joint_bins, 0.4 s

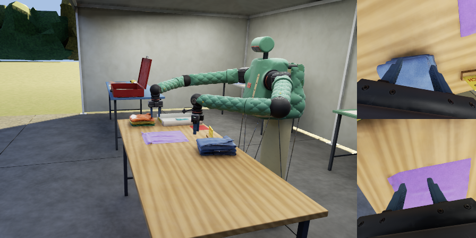R joints 81 34 -86 81 -97 87 138, 910 -169 138, 0 0 -100, -100 0 0, 48. L joints 76 54 -83 109 80 -89 19, 735 277 134, -1 0 -100, -58 -82 0, 62. Torso joints 680. Base. Camera 1352 1800 644, -30 -92 -25, -95 30 3

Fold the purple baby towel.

126 129 127 134 126 126 133 112 135 102 123 107 129 128 83 133 127 128 128 128
